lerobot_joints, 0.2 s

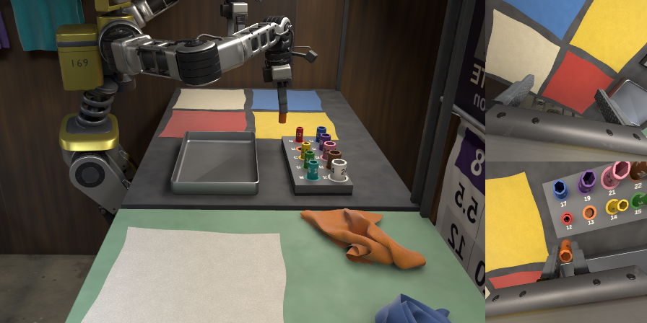R joints 98 65 -89 105 89 -93 55, 451 -320 123, 13 -3 -99, -26 -97 0, 20. L joints 117 14 -90 87 -64 97 -105, 403 7 243, 0 0 -100, 0 -100 0, 110. Torso joints 367. Base. Camera 15 -1429 507, 25 87 -42, 96 -27 1
{"right_j1.pos": 98.3, "right_j2.pos": 64.7, "right_j3.pos": -89.0, "right_j4.pos": 104.7, "right_j5.pos": 89.3, "right_j6.pos": -92.8, "right_j7.pos": 54.8, "right_grip.pos": 18, "left_j1.pos": 117.5, "left_j2.pos": 14.3, "left_j3.pos": -90.4, "left_j4.pos": 87.2, "left_j5.pos": -63.6, "left_j6.pos": 97.4, "left_j7.pos": -105.4, "left_grip.pos": 100, "t1.pos": 366.5, "forward.pos": 0.0, "left.pos": 0.0, "turn_left.pos": 0.0}

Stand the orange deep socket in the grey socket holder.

{"right_j1.pos": 97.5, "right_j2.pos": 66.2, "right_j3.pos": -88.5, "right_j4.pos": 98.2, "right_j5.pos": 88.3, "right_j6.pos": -92.5, "right_j7.pos": 46.8, "right_grip.pos": 0, "left_j1.pos": 117.5, "left_j2.pos": 14.3, "left_j3.pos": -90.4, "left_j4.pos": 87.2, "left_j5.pos": -63.5, "left_j6.pos": 97.4, "left_j7.pos": -105.5, "left_grip.pos": 100, "t1.pos": 366.6, "forward.pos": 0.1, "left.pos": 0.0, "turn_left.pos": 0.0}
